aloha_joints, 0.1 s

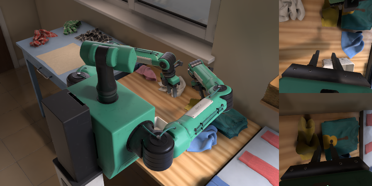R joints 91 0 -105 57 -100 92 -125, 723 -18 105, 14 -37 -92, 2 -93 38, 30. L joints 83 35 -78 114 82 -90 68, 533 82 186, 13 -14 -98, -18 -98 11, 42. Torso joints 570. Base. Camera -388 -659 1114, 53 58 -62, 74 -68 0
[1.453, 0.610, -1.369, 1.991, 1.430, -1.568, 1.182, 0.38, 1.590, 0.004, -1.829, 1.001, -1.746, 1.605, -2.182, 0.27, 0.570, 0.000, 0.000, 0.000]

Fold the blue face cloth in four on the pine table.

[1.453, 0.610, -1.369, 1.991, 1.430, -1.569, 1.183, 0.38, 1.614, 0.093, -1.767, 1.092, -1.700, 1.578, -2.173, 0.27, 0.570, 0.000, 0.000, 0.000]
